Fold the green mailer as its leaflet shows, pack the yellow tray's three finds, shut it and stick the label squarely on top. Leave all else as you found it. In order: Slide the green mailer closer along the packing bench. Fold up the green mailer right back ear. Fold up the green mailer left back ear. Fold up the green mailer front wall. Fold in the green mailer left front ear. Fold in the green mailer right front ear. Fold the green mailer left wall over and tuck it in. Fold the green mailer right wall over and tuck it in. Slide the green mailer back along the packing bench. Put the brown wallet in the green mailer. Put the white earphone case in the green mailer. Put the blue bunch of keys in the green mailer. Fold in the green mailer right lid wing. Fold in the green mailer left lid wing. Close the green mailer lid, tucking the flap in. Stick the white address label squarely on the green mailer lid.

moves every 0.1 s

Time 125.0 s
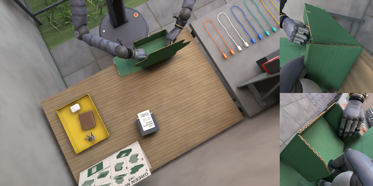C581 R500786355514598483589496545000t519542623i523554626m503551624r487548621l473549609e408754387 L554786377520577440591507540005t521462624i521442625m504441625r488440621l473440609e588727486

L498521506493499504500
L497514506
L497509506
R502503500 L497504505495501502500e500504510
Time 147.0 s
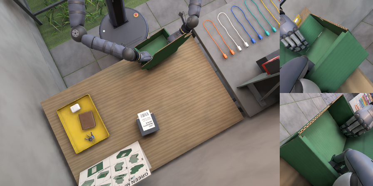C581 R507786349510596475581507558024t515530622i520570624m504569624r488571622l472573609e411733373 L554789383502599485591505542004t515467625i519448623m504448622r488451620l473447609e585724472

R499511497508500509500m500494499r500494500l500494500
R498512496505500507500t504523492i501484496
R497513496504501506500
R496514496
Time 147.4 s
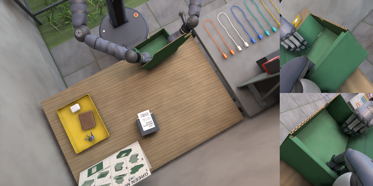C581 R506786349503598481581509558023t515531622i521569624m504569624r488567622l472569609e416731372 L554789383502599485591505542004t515467625i519448623m504448622r488451620l473447609e585724472

R496515497502500503500
R496515497502500503500 Lr500501500
Rt503523491i500486496r500496499
hold
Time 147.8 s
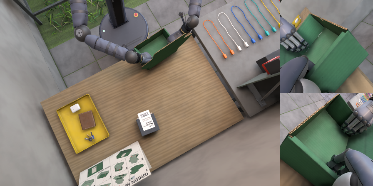C581 R506786349503598482581508558022t515531622i520569624m504569624r487567622l472569609e417731372 L554789383502599485591505542004t515467625i519448623m504448622r488451621l473447609e585724472

hold
R497510497502500500500
R497506497504500498500
R497505497506500496500
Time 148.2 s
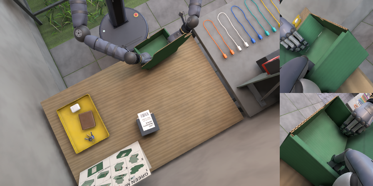C581 R506786349506599485581504559021t515532622i520569624m504569624r487567622l472569609e416732372 L554789383502599485591505542004t515467625i519448623m504448622r488451621l473447609e585724472

R497505496507500494500t503524492i500484497m500493499r500496499l500498500
R497505496506500493500
R498504496506500493500t503522492i500483496m500492498r501495499l500497500
R499504497506501493500t503522492i500482495m500491498r501495499l500496500
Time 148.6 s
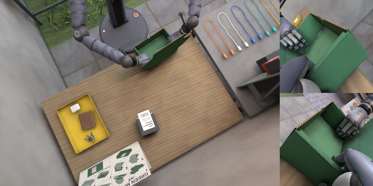C581 R505786348516598492581492558012t515538621i521565625m504565624r488565621l472566609e413735373 L554789383502599485591505542004t515467625i519448623m504448622r488451621l473447609e585724472

R500504497505501495500r501495499e495503501
R501506499500500502500l500497500
R504509500495499509500t504520492i499487496m500494498r500496499l500497500
R506511502493500514500r500496499
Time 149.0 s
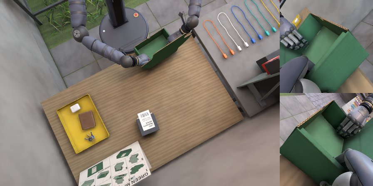C581 R504787348511599489581498559004t514541621i520560624m504560623r488561621l472562609e413734373 L554789383502599485591504542004t515467625i519448623m504448622r488451621l473447609e585725472

R505512501493500514500
R503512499497500508500t504520491
R500512497502500501500r500499500
R497511496505500495500
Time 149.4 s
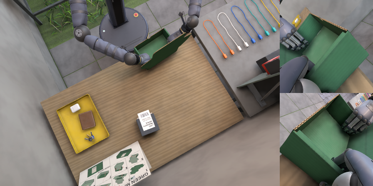C581 R504787348504599486581506559004t515540622i520559624m504559623r488559620l472561609e416731372 L554789383502599485591505542004t515467625i519448623m504448622r488451621l473447609e585725472

R496511495507500492500
R496510495508501492500
R496510495508501492500
R497510495507500493500t504520492i500486495m501494499r500497499l500498500
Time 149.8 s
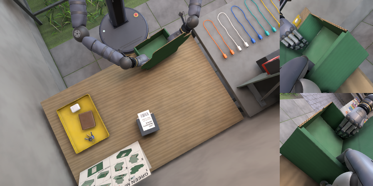C581 R504787347517598495580489558004t514542621i520560624m504561623r488561621l472562609e413735373 L554789383502599485591505542004t515467625i519448623m504448622r488451621l473447609e585725472

R498509495505500494500
R498509496503501497500
Rm500493497r500496499l501496499
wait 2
R500506497501500500500 L498511500
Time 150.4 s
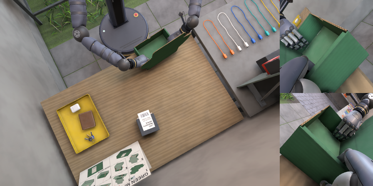C581 R504787347521598498580484558003t514542621i520560625m504561624r487561621l472562610e412737374 L554789383502599485591505542004t515467625i519448623m504448622r488451621l473447609e585725472

R501502498501499500500 L498503502500500500500e503496505
R501497498 L497497502
R500493499 L497493502
R500493500 L498492500t503468485i501516493m500504498
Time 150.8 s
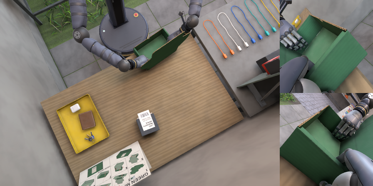C581 R504786347520598499579484560004t515541622i520560625m504560624r487561621l472562609e412736374 L554788383502599485591505542004t515464624i519445625m504446623r488449621l473447609e586723473

R501496501 L499496501
hold
L500501500
R500500500 L499501499
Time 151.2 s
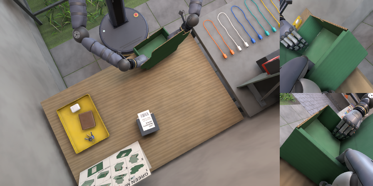C581 R504785347521598499579484560004t515541622i520559625m504560624r487561621l472562609e412735374 L554787383502599485591505542004t516464625i521445625m504446623r488449621l473447609e586722474

B507500500
B518500500
L500501498500501500500 B531500500
B542500501
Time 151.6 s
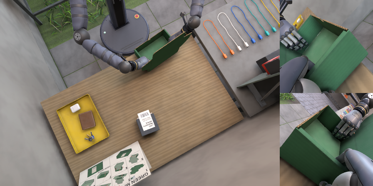C581 R507785342521598498579484560004t515541622i520559625m504560624r487561621l472562609e415736368 L557786378502599484591505542004t516464625i521445625m504446623r488449621l473447609e589722468

B552500501
B559500501
L499501500t501469486i499517492r500503498 B564500500
B566500500
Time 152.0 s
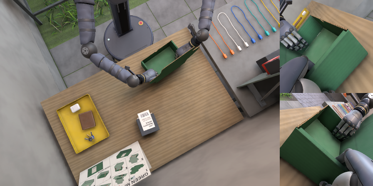C581 R519785320521598499579484560004t515541622i520559625m504560624r487561621l472562609e427736346 L569786356502599484591505541004t516464625i521445625m504446623r488449621l473447609e601722447

B564500500
B560500500
B554500500
B545500500
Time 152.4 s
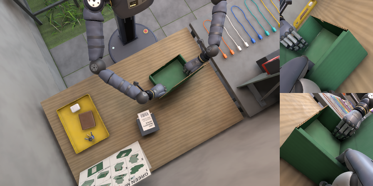C581 R530786299521598499579484560004t515541622i520559625m504560624r487561621l473562609e440736324 L580787336502599485591505541004t516464625i520445625m504446623r488450621l473447609e614722424

B534500500
B522500500
Rt505520491l499497499
hold
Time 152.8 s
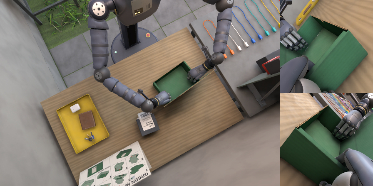C581 R537786287521598499579484560004t515541622i520559625m504560624r487561621l472561609e445736315 L587787324502599485591505541004t516464625i520445625m504446623r488450621l473447609e619722415

hold
R502497506499504499500 L506497498500503500500 B501500500
R506498509499508499500 L514499494500505500500
R507501513500509499500 L516502496500507500500
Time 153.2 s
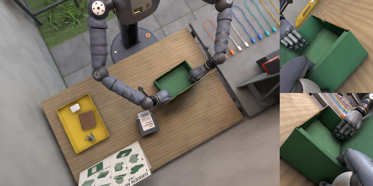C581 R538785290521598496582485556004t515541622i520559625m504560624r487560621l472561609e442736315 L589786324501599485592505538004t516464625i520445625m504446623r488449621l473447609e618723414

R505505516501507500500 L513505502500507500500
R502505513500505500500 L506505504
R501504505t504517492i500488495m500495497l500498500 L502505502t500476491i500514495r501502499
Rt504512495i500491496m500496498r500498499 Lt500492498i500505499m500501500r500501500
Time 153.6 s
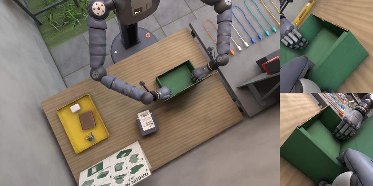C581 R539786294520598495585485550004t515541622i521559625m504560624r487560621l472561609e440738316 L593788325500599485595505532004t516464625i520445625m504446623r488449621l473447609e617724413

R501501499t502507498i500494498m500497499r500498500l500498500 L500501499t500501500i500499500m500499500r500499500l500499500
R500498500t500503500i499498500m500499500r500499500l500499500 L500498500t500501500i499497500m500498500r500498500l500498500
R500496501t499500500i499501500m500501500r500501500l500501500 L500496501t500502499i500496500m500496500r500496500l500496500
Rt500499500i500502500m500502500r500503500l500502500 L500496500t500503499i500496500m500495500r500495500l500495500
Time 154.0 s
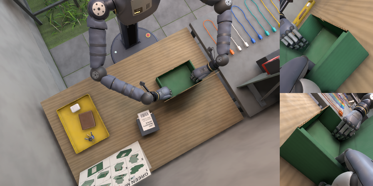C581 R539786294521598495585485550007t515539623i520560625m504561624r487561622l472562610e440737316 L593788324500599485595505532010t516468625i520442625m504444623r488447621l473445609e617724413

Rt500498499i500503500m500504500r500504500 Lt500507499i500492500m500491501r500489500l500491500
Rt500497499i500504500m500504500r500504500l500504499 Lt499505500m500493502r500489500
Rm500502500 Li501496500m500495502l500492500
Rt500495501i500501500r500502500l500505500 Lt499500500i501499500r500496501l500494500
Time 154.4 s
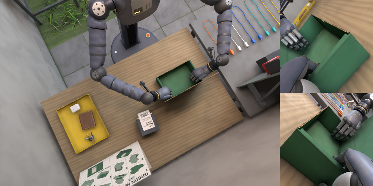C581 R539786294521598495585484550013t515536622i520564625m504565624r487565622l472565609e439737316 L593787324500599485595505532023t515473624i520435625m504436624r488436621l473436609e617724413

Rt500494502i500501501m500500501 Lt500499500
R499499500t500494502m500501501 L501500500i500499500m500499500
R498499501t500496501
L501500501
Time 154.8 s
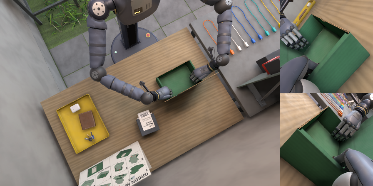C581 R539786294521598495585484550021t515529624i520566626m504565625r487566622l472569609e439737316 L593787324500599485594505532024t515473624i521434625m504434625r488433622l473431609e617724413

Rt500498500i501500500
hold
hold
R502484505496501508500t500498500i500502499m500502500r500501500l500501500 L498480503501491498500t500501500i500499500m500499500r500499500l500499500
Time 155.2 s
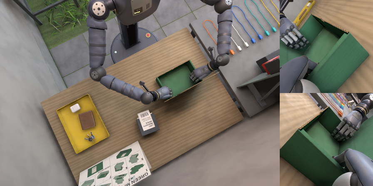C581 R538785295519598495586486550023t515527624i521565626m504566625r487566622l472569609e439737316 L593787324501599485594504534024t515473624i521434625m504434625r488433622l473431609e617724413

R502467511492503513500t500496500i500504499m500504500r500504500l500504500 L495460508501482495500t500504500i500496500m500496500r500496500l500496500e516473522
R497452518488506505500t500494500i500507500m500507500r500506500l500506500 L492447516494482495500t500506500i500494500m500494500r500494500l500494500e520467537
R487451519487508495500t500496500i500504500m500504500l500504500 L489447522488486496500t500504500i500497500m500496500r500497500l500497500e518471546
R469464501488506492500t501490500i500510500m500510500r500510500l500510500 L489454521490483500500t500510500i500491500m500490500r500491500l500490500
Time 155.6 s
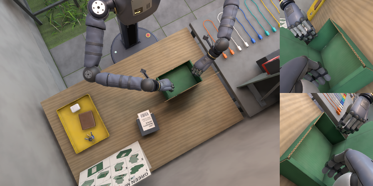C581 R535766300515596476590497543035t514522624i521572625m504572625r487573622l472575609e433728312 L590765331512596476583503556035t515478624i521429625m504428625r488428622l473426609e624712427

R454483480491502494500t501483500i500517500m500516500r501513500l500517499e449487509 L491464518496478506500t500517500i500483500m500484500r500484500l499483500
R445497469493500497500t500476500i500523500m500518501r500521500l500521496 L494471517500476509500m500485500r500485500l500486500
R443503469495500498500t500478500i500525499m500522500r500523500l500520493 L495472518501476509500
R443504472496500498500t500484499m500520499r500518500l500513494 L494473521501476509500m500497500l500499500
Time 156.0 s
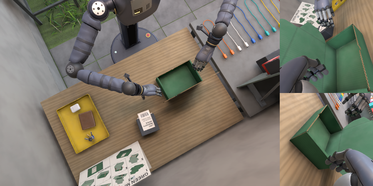C581 R512765288519592467591496542089t515495625i521601625m504597626r487599622l472601604e411723318 L587753338509597479558513580067t515494625i521412625m504412625r488412622l473410609e627705440

R442504473496501498500t500490498i500508499m500513499 L493473523501476509500
R441504474496501499500r500506499 L493473523501475509500
R441504474496501499500 L494474522501474509500
R441503475497501499500 L495477520501473510500
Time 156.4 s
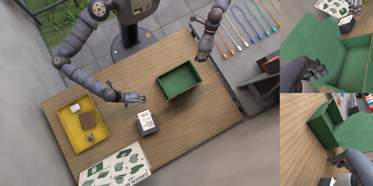C581 R491766278521590462591497541096t515488623i521606624m504606625r487606621l472604602e395719327 L585743347504598481528517595068t515495624i521412625m504412625r488412622l472410609e627702450

R440502476497501499500e473482520 L495481518501474510500
R440502477497501499500 L497489511501484506500
R440501478498502499500 L499496503500494502500
R440501479498502500500
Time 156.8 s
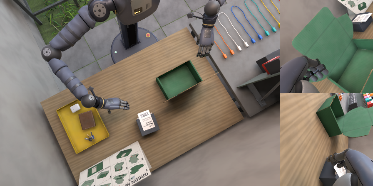C581 R462766266522588458592496539096t515488623i521605624m504606625r487607621l472604602e384712335 L583737352500598482502518598068t515495624i521412625m504412625r488412622l472411609e626701454

R440501479498501500500
R439500480498501500500
R439499481498502500500
R439498481499502500500
